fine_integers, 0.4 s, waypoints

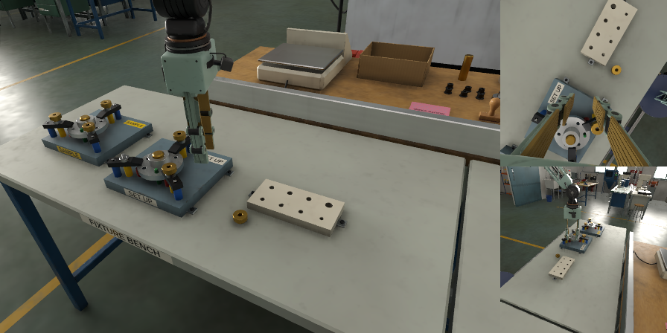R 835 269 135, 1 1 -100, -93 -37 -1, 50. Base. Camera 287 -204 579, 69 43 -58, 50 -86 -5
83535,26851,13464,-25915,17587,-40,4994,0,0,0

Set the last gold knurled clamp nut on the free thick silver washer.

79758,18491,10377,-30147,9127,137,4995,-4,-10,-2
